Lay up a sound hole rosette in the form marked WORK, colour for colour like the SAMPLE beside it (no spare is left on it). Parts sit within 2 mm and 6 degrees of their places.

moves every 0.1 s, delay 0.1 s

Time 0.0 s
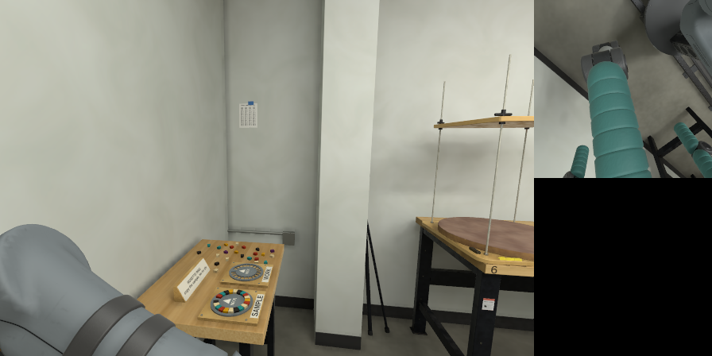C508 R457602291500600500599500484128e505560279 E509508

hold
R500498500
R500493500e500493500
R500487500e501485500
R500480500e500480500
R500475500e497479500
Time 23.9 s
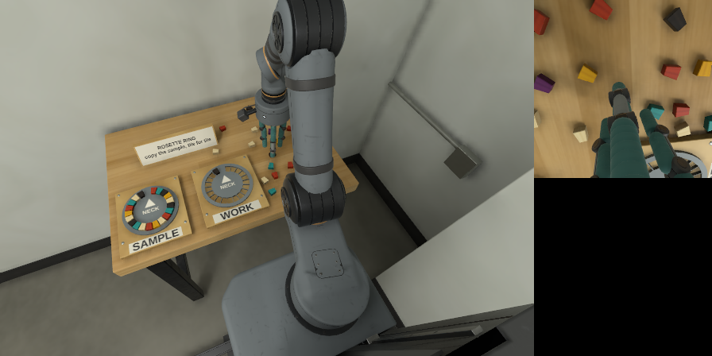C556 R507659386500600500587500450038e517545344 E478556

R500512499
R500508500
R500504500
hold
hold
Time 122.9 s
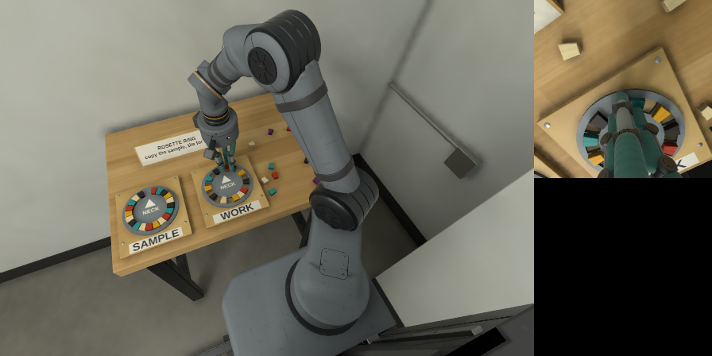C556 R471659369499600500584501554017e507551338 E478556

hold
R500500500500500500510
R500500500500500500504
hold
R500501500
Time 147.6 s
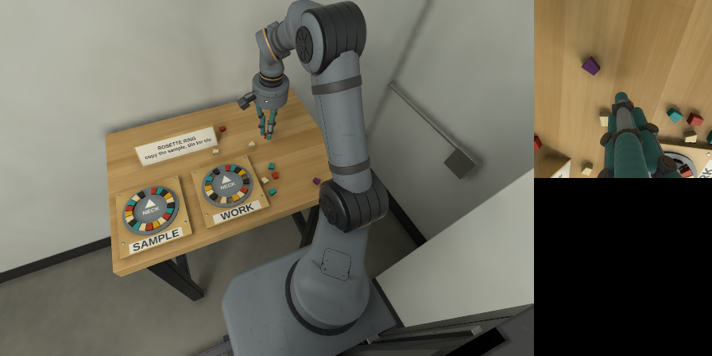C556 R499653394494600500597506478017e526551347 E478556

R464498466500495502500e489494482
R464499466500495502500
R465499467500495503500
R464500467499495503500
R464501467499495502500
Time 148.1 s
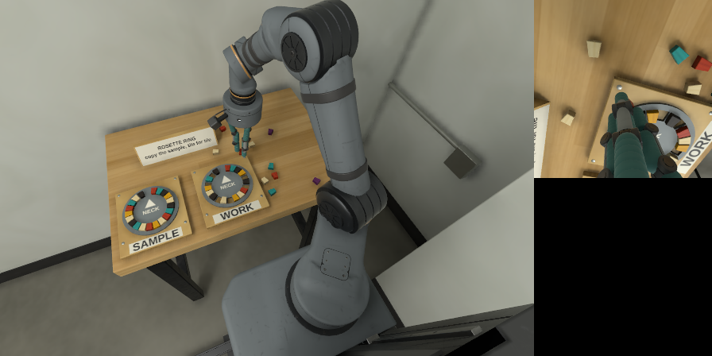C556 R481652378490600501599510486017e520548339 E478556

R464502467500495502500
R465502467500495503500
R466503468500494503500
R468504470501494503500
R476505478501495503500
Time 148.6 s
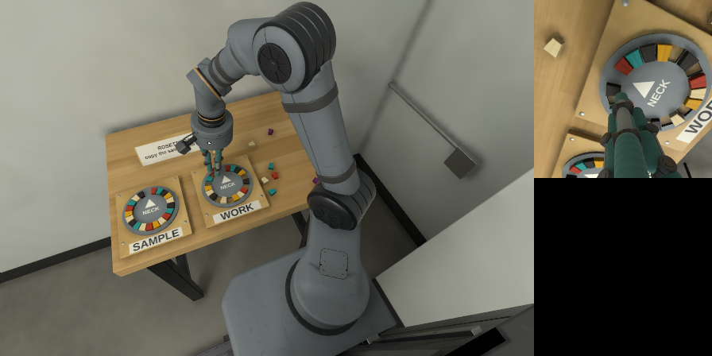C556 R462653360486599500599514496017e511546332 E478556

R486504487500496502500
R495502494
R498501499500499501500
hold
R501500500
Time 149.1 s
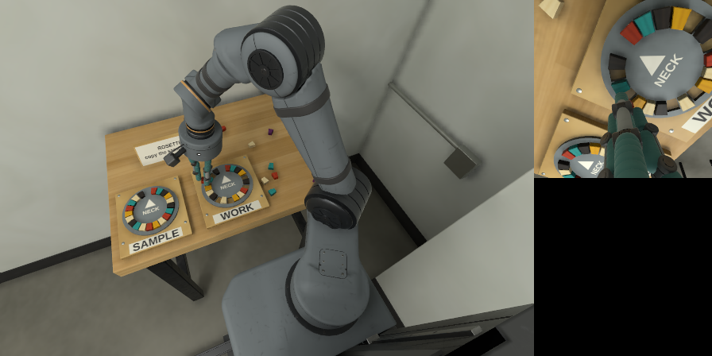C556 R456655355484599500599516501017e507546330 E478556

hold
R501504500
R500508499
R500509500
R500508500
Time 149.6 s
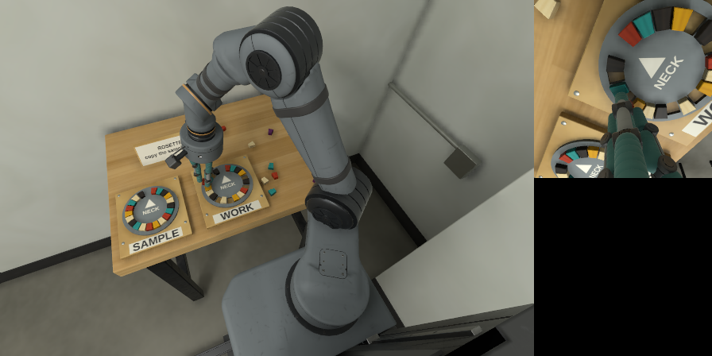C556 R457658354484599500599516501017e507547330 E478556

R500505500
R501502500
R502501500
R504501500
R504501500500500498500
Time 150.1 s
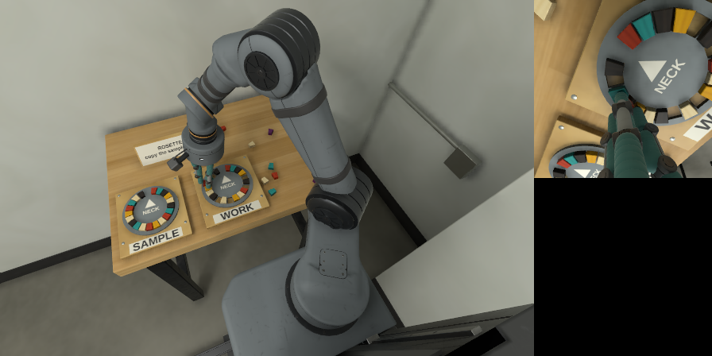C556 R457659354484599500599516501017e506547331 E478556

R503501500500500495500
R500501500500500492500
R499502500500500491500
R499501501501500492500
R499501501501500495500
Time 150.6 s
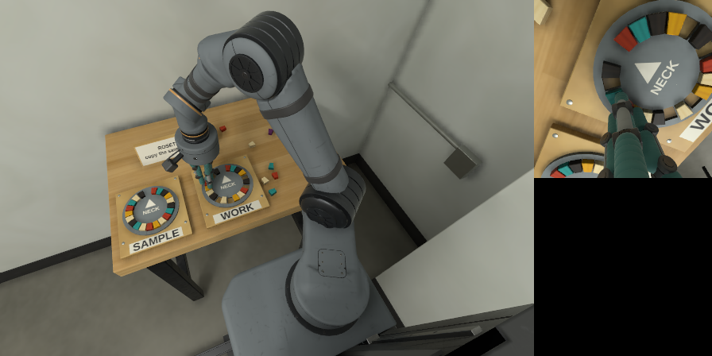C556 R457659354497600500600503502017e499549331 E478556

R500501500500500498500
R500500500
hold
hold
R500500500500500499510
R500500500500500500505
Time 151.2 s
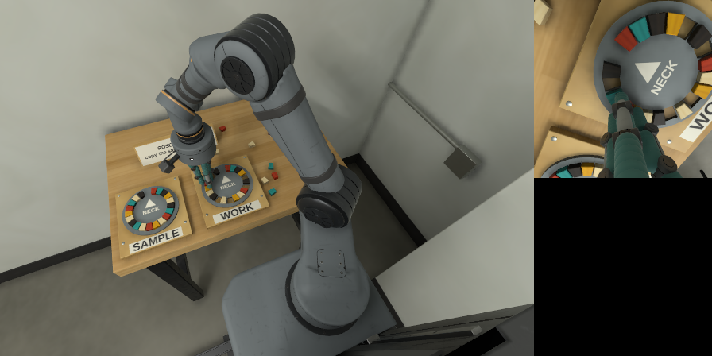C556 R457659354499600500600501502017e498549331 E478556

hold
R500501501500500500500
hold
hold
R500498500
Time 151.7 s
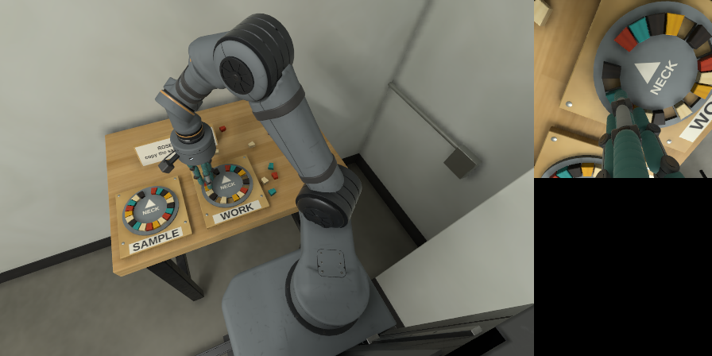C556 R457659355499600500600501501022e498549331 E478556

R500494500
R500488502500498500500
R500482506500496500520
R501476518500494500500
R502472530500491500500
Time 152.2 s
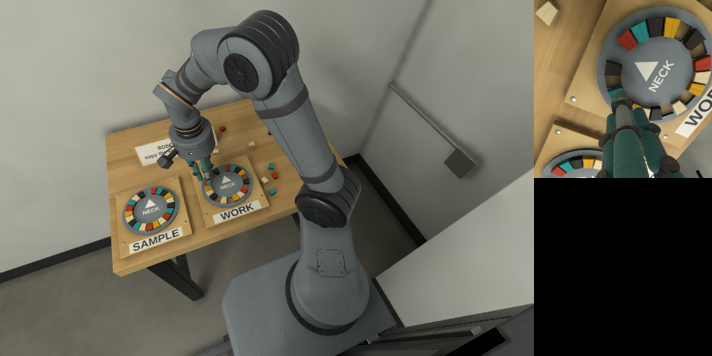C556 R457654356499600500600501505024e500548331 E478556

R503477540500489500500
R502484545500489499500
R502490547500490499500
R503494549500490500500
R504497550501490500500
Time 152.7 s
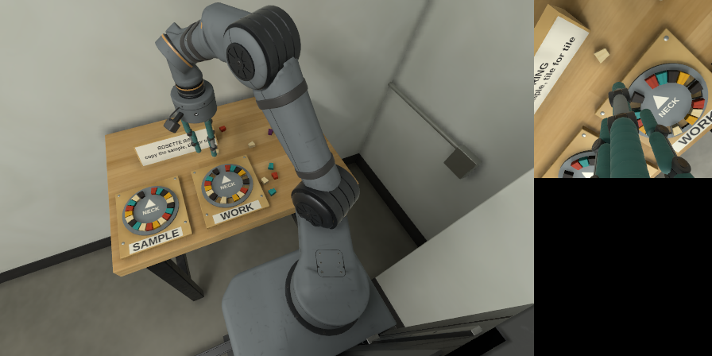C556 R459643379499600499597501525042e499552343 E478556

R504500550501490500500
R503503549501489500500
R502505548501489500500
R503509547501489500500
R503511544501489500500
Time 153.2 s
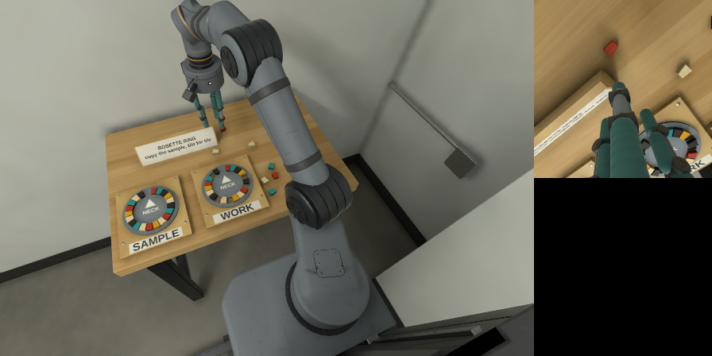C556 R461643406500600499590501544042e493566360 E478556

R501512531501491500500
R500511516501493500500
R500506506
hold
hold
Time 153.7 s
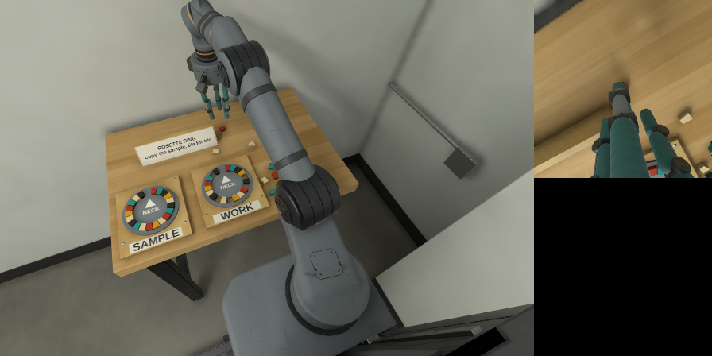C556 R462648417500600499583501555042e490575366 E478556

hold
hold
R500522498500501500487
R501541495500502500500e506506501
R502536496e507507501
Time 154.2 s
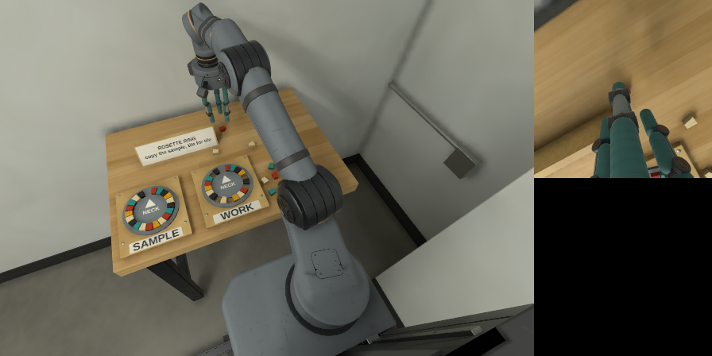C556 R462655417500600499584500554041e491575366 E478556

R501519499
R500509500
R499505500
hold
hold
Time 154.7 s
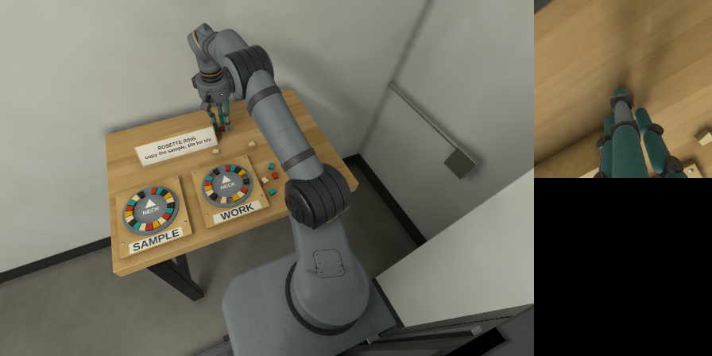C556 R462663416500600500584500554029e492578367 E478556

hold
R500500500500500500484
hold
hold
hold
hold
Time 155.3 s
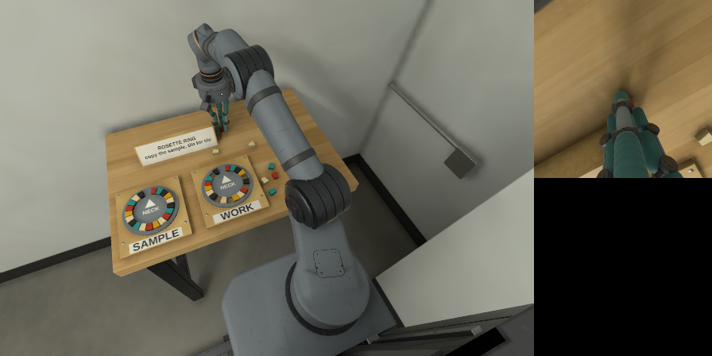C556 R462663416500600500585500553018e492578367 E478556

hold
R500500500500500500494
hold
hold
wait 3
R500494500
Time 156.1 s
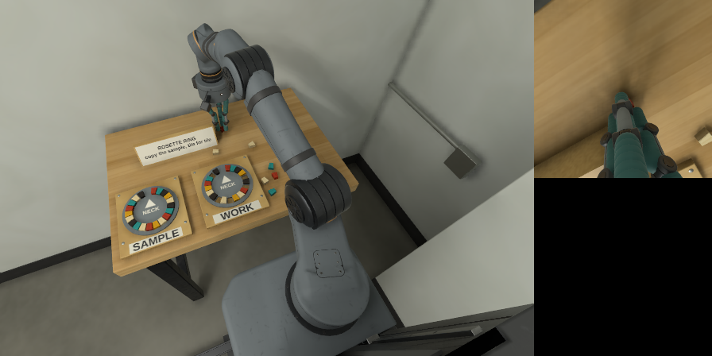C556 R462663416500600500585500553017e492578367 E478556

R500489500
R500484498500497500500
R501479495499494499500
R503471485498489499500
R505467474498484499500
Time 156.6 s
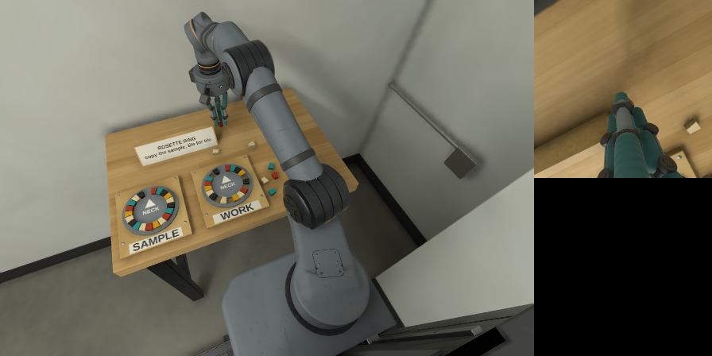C556 R463653413500600499579501561017e493572364 E478556

R507470464498482500500
R508476458496482500500
R508483454496482499500
R508488452496481499500
R509492449496481500500
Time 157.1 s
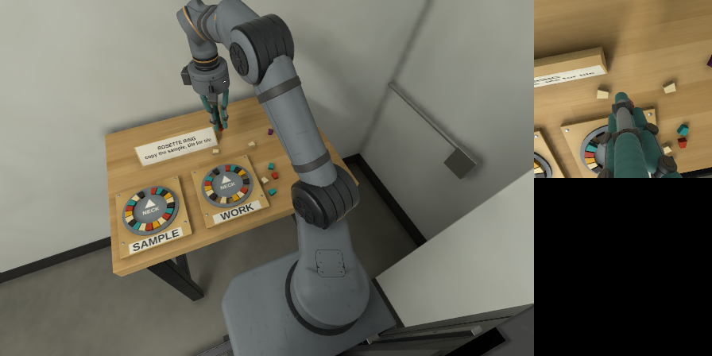C556 R466641393501600496556503583017e500558352 E478556

R510495449496482500500
R510499449495482500500
R509502449495481501500
R509506450496481501500
R509509451496482501500
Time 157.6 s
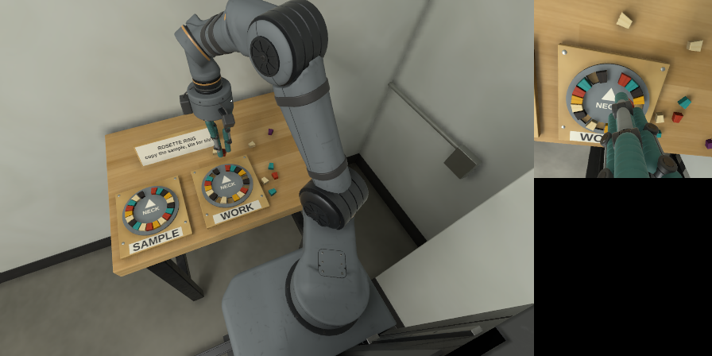C556 R471640363502600491520508598017e511545333 E478556

R508512453496482501500
R507516457496482501500
R507522463496482502500
R506525471496483502500e500504497
R503522482497488501500
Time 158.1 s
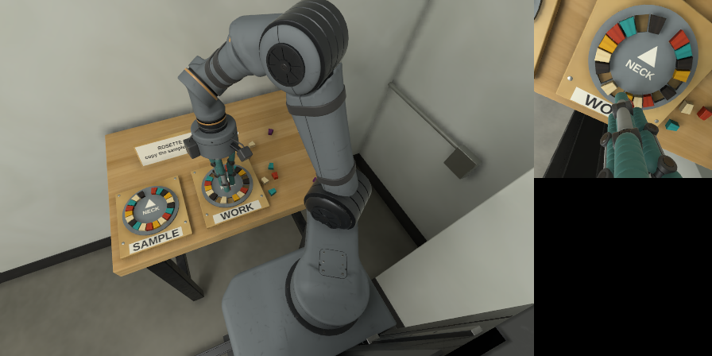C556 R475650342503599486486514598017e514544326 E478556

R501517492498492501500
R500509498
R500503500
R501500500
hold
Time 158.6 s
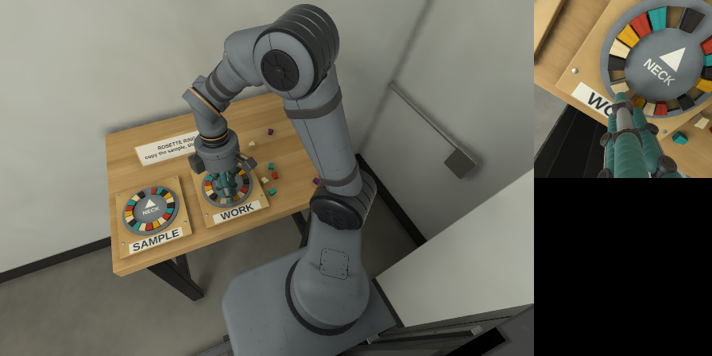C556 R475655339503599485479516597017e512545327 E478556

hold
R500504500
R500507501500500501500
R500508501
R500507500
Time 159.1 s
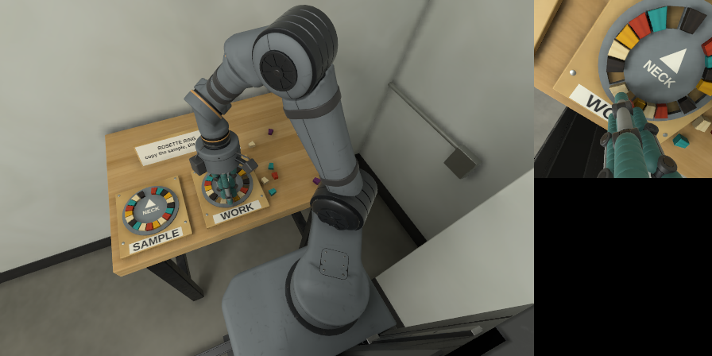C556 R475658340502599485479516597017e511546328 E478556

R500505500
R500503501
R500501502
R499501503
R499501503502499501500
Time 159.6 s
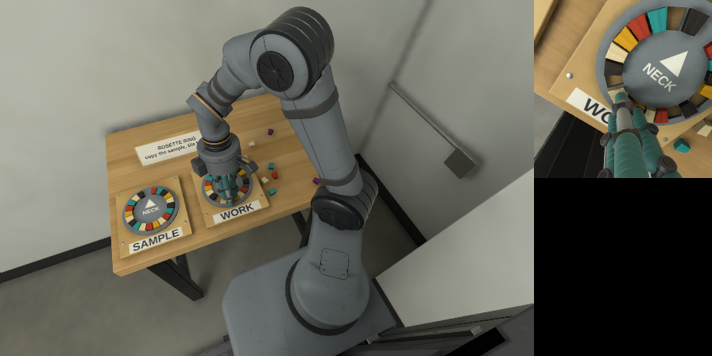C556 R475659340502599485479516597017e510546329 E478556

R499501503505499501500
R500501501507500502500
R500501499509500502500
R500501499508500502500
R500501500505500501500
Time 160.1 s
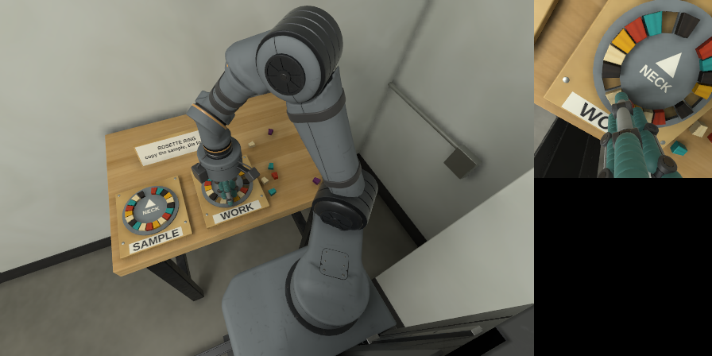C556 R475659341499600497478503598017e512544325 E478556

R500501500
hold
hold
R500500500500500500510
R500500500500500500505
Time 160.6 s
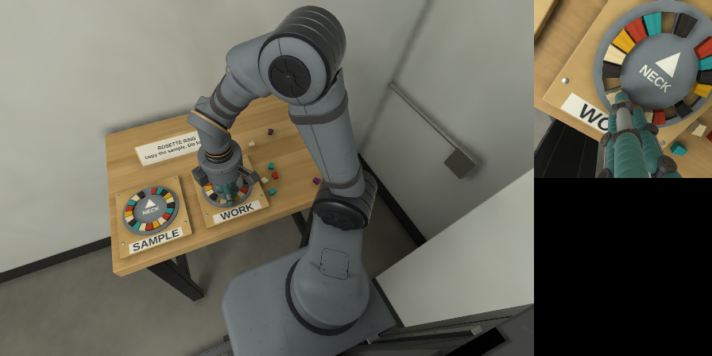C556 R475659340499600500478500598017e513544323 E478556

hold
hold
hold
hold
R500498500
R500495501
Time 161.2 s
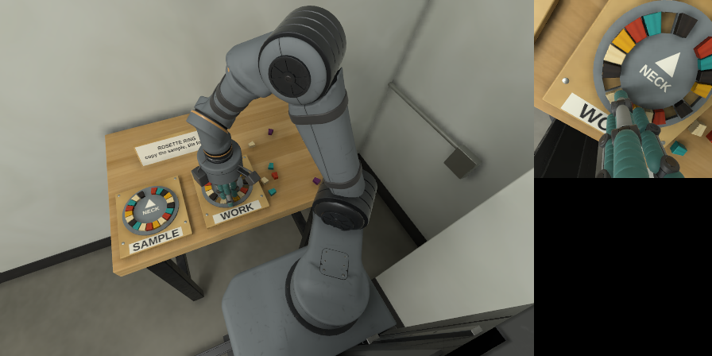C556 R475659340499600500478500598022e513544323 E478556

R501493507500502500500
R504493515500503500520
R506493529500503500500
R509494540500504500500
R510497545500504500500
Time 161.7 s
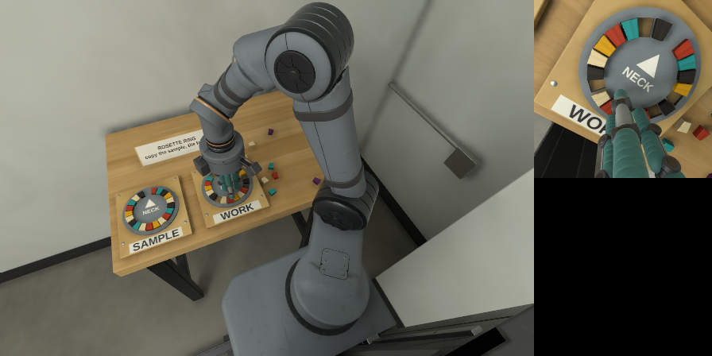C556 R477656347499600500482500598027e516543325 E478556

R510498546501504499500
R510499546501504499500
R510499546501503500500
R511500546501503500500
R510501545501504500500
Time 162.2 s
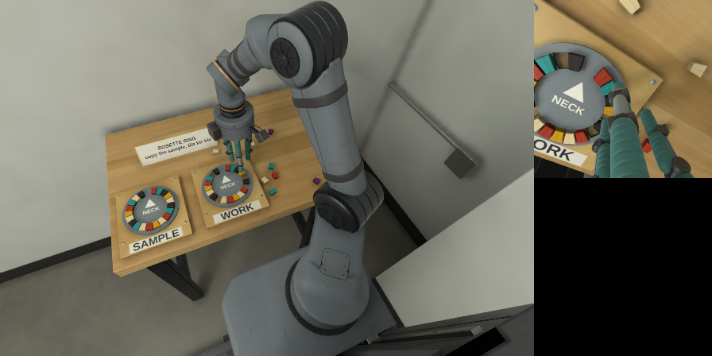C556 R482654372499600499489501599042e516548337 E478556

R509503544501504499500
R509504541501504499500
R506505531501504500500
R504505519
R502503508501501500500
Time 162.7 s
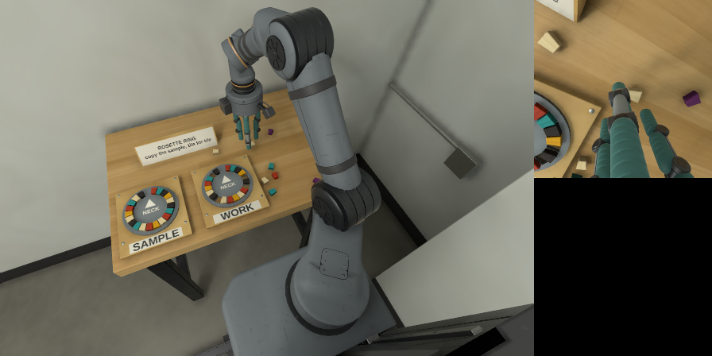C556 R488656394500600499496501600042e515555351 E478556

R500501502
hold
hold
R503505500501500500488
R505510501
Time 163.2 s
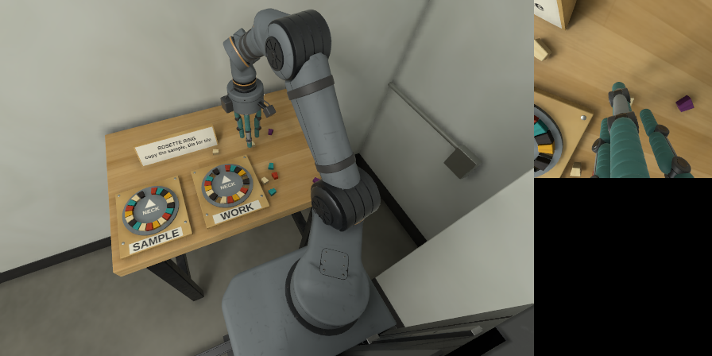C556 R488657397500600500497500600042e515556352 E478556

R504512501
R501512501
R500509500
R500505499
hold
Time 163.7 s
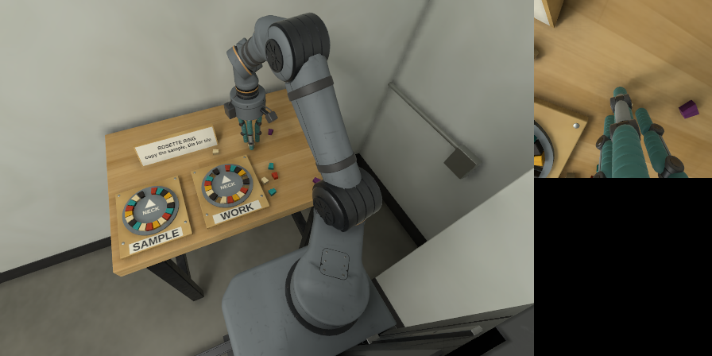C556 R489663397500600500497500600030e515558354 E478556

hold
hold
R500500501500500500483
hold
hold
hold
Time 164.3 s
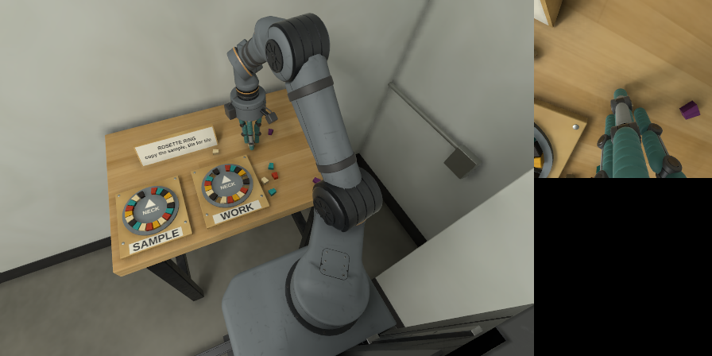C556 R489663397500600500497500600022e515558354 E478556

hold
hold
R500500500500500500494
hold
hold
hold
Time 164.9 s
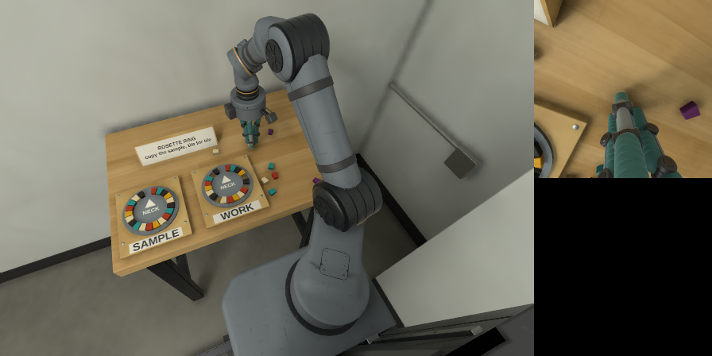C556 R489663397500600500497500600017e515558354 E478556

hold
R500494500
R500489499
R500485496500501499500
R499484490500502498500
R497483476501503497500
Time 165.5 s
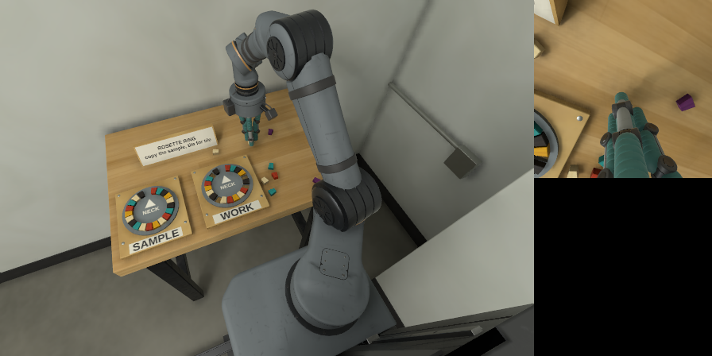C556 R489658396501600501498499600017e515556352 E478556

R496484461502504496500
R496489453503504495500e502484467
R496495451502504495500
R497501453501504495500
R497505456501504496500
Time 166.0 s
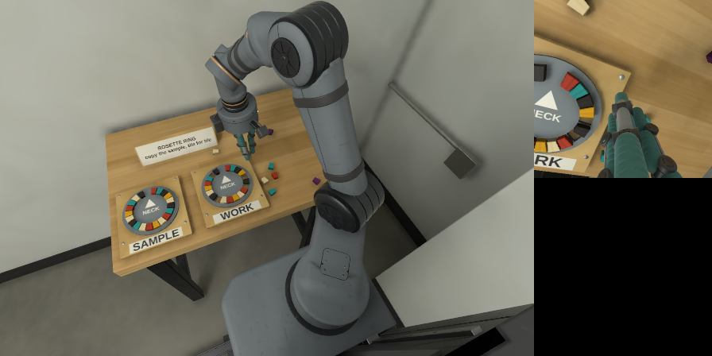C556 R487652374508600506505494600017e516547336 E478556

R497507467501504496500
R498507480501503497500
R499505491
hold
hold
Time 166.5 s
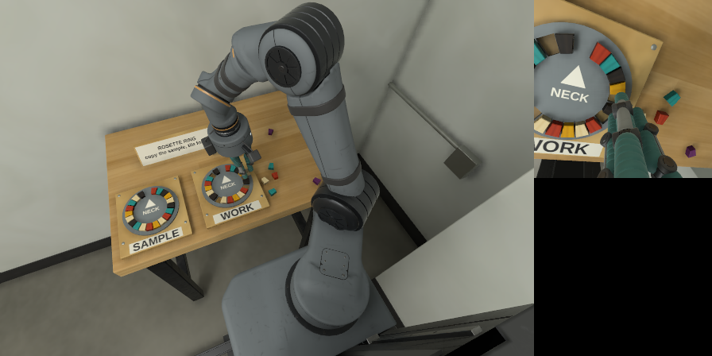C556 R486655361514599507510491599017e513545329 E478556

hold
R500504500
R500508500
R499509500
R499507500
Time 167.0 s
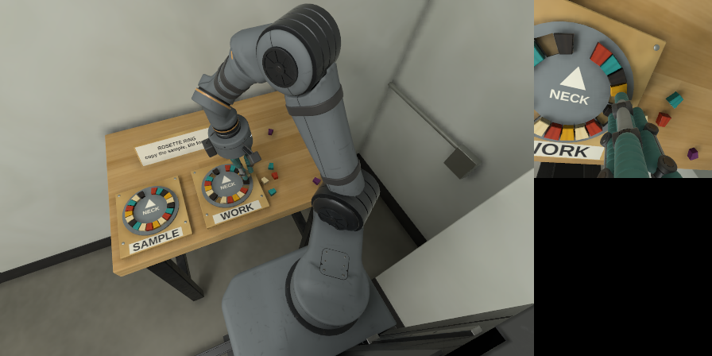C556 R486657361514599507510492599017e513546330 E478556

R500504500
R500502500
R498501500
R497501499
R497501499499500502500
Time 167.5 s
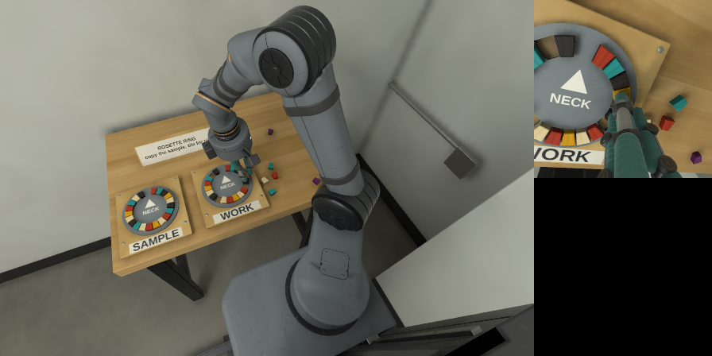C556 R485659361513599507510492599017e511547331 E478556

R498501499498500504500
R500501500497500507500
R501501500496500509500
R501501500496500507500
R501501500497500505500
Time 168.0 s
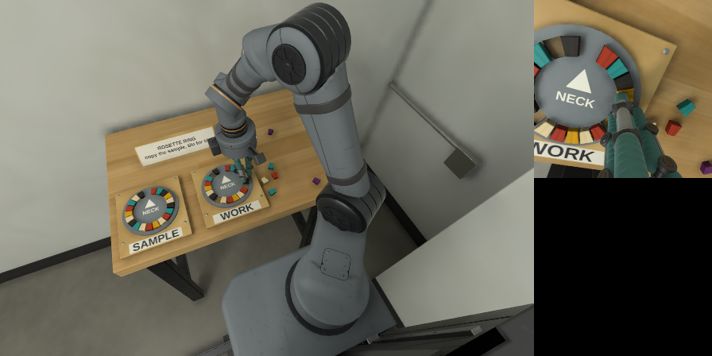C556 R485659361501600501510499599017e517546332 E478556

hold
hold
hold
R500500500500500500510
R500500500500500500505
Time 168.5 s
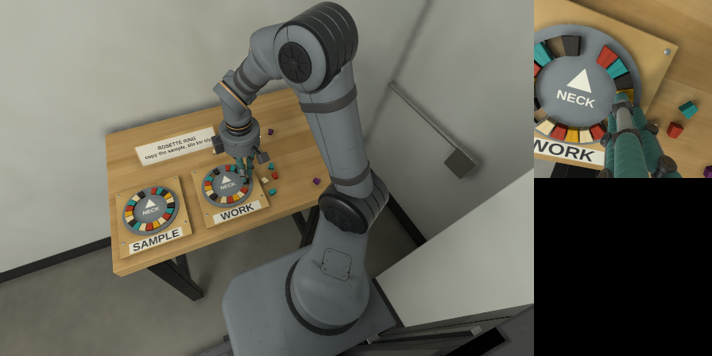C556 R485660361499600500510500599017e518546332 E478556

hold
hold
hold
hold
R500498500
